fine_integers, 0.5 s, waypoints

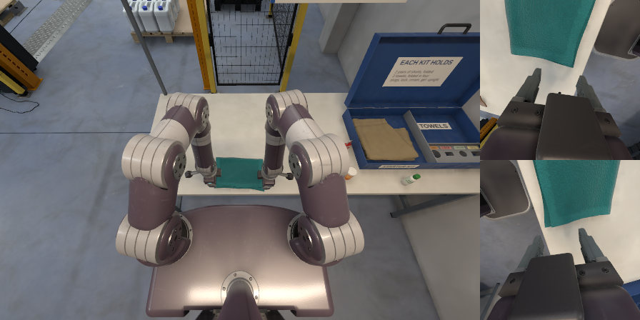R 354 -123 893, 16 0 -99, 99 0 16, 71. L 366 128 893, 18 0 -98, -98 0 -18, 72. Base. Head 0 62. Camera 7 0 1754, 47 0 -88, 0 -100 0
35391,-12263,89333,21309,21411,1729,7140,36620,12841,89296,-21316,21285,-1918,7205,0,0,0,-14,10836

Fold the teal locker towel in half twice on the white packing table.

35543,-12251,89437,21501,21580,1376,7440,36688,12904,89415,-21480,21440,-1547,7505,4,2,0,-21,10837
